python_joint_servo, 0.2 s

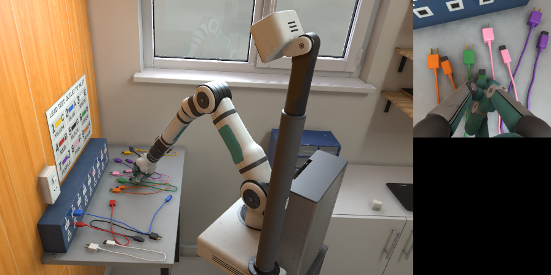R joints 8 38 106 76 19 42, 710 -15 23, 53 24 -81, -36 -80 -47, 20, tips 0 24 108, -22 9 81, 12 17 146, 4 -8 128, -19 -6 147. Torso joints 672. Base. Camera -285 824 944, 51 -71 -48, -80 -60 5
arm.servo_j([0.144, 0.667, 1.844, 1.331, 0.326, 0.728])
arm.gripper.move(0.020)
arm.move_thumb(0.000, 0.024, 0.108)
arm.move_index(-0.022, 0.009, 0.081)
arm.move_middle(0.012, 0.017, 0.146)
arm.move_ring(0.004, -0.008, 0.128)
arm.move_little(-0.019, -0.006, 0.147)
torso.move(0.672)
base.move(0.000, 0.000, 0.000)

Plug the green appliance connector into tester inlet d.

arm.servo_j([0.145, 0.677, 1.843, 1.366, 0.323, 0.691])
arm.gripper.move(0.026)
arm.move_thumb(0.000, 0.028, 0.100)
arm.move_index(-0.020, 0.007, 0.094)
arm.move_middle(0.012, 0.017, 0.147)
arm.move_ring(0.009, -0.011, 0.122)
arm.move_little(-0.019, -0.007, 0.147)
